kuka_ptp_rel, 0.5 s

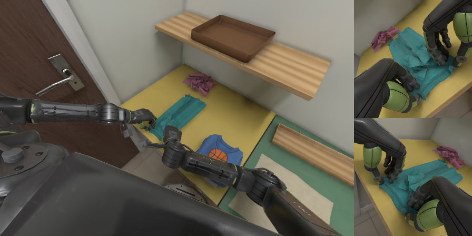R joints 35 2 -87 104 -6 -82 88, 327 173 18, 7 31 -95, 98 16 12, 12, tips 15 33 124, 21 58 125, 4 61 125, -12 61 121, -28 58 110. L joints 57 81 -99 120 36 -16 39, 361 264 17, 5 -14 -99, -83 54 -12, 9, tips 16 -33 124, 21 -56 126, 4 -59 125, -12 -56 122, -28 -59 110. Torso joints 383. Base. Head 20 56. Camera 87 27 600, 53 19 -83, 34 -94 0

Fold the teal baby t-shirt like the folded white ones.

R: PTP_REL {A1 0.94, A2 -0.21, A3 -0.31, A4 -0.75, A5 0.76, A6 0.43, A7 0.53}
R: GRIP(0.0)
R: SET_thumb({thumb_x -0.3, thumb_y 5.2, thumb_z 0.2})
R: SET_index({index_x 0.0, index_y -6.8, index_z 0.3})
R: SET_middle({middle_x 0.6, middle_y -5.3, middle_z 0.3})
R: SET_ring({ring_x 0.0, ring_y -7.0, ring_z 0.1})
R: SET_little({little_x 0.2, little_y -6.9, little_z 0.1})
L: PTP_REL {A1 0.20, A2 -0.48, A3 0.09, A4 -0.23, A5 0.31, A6 -0.30, A7 -0.07}
L: GRIP(0.0)
L: SET_thumb({thumb_x -0.6, thumb_y -7.8, thumb_z 0.4})
L: SET_index({index_x 0.1, index_y 5.9, index_z -0.6})
L: SET_middle({middle_x -0.1, middle_y 6.8, middle_z 0.5})
L: SET_ring({ring_x -0.1, ring_y 6.9, ring_z -0.3})
L: SET_little({little_x 0.2, little_y 7.0, little_z -0.5})
